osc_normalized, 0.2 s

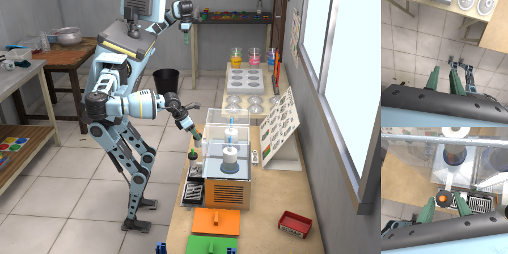R 477 -462 231, 46 19 -86, 38 -93 0, 47. L 333 318 419, 0 0 -100, 0 -100 0, 25. Base. Camera 666 -1913 1109, -13 86 -50, 99 13 -3

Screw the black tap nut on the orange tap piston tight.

[0.001, -0.009, 0.002, 0.004, 0.000, 0.431, 0.15, 0.000, 0.000, 0.000, 0.000, 0.000, 0.000, 0.54, 0.000, 0.000, 0.000]
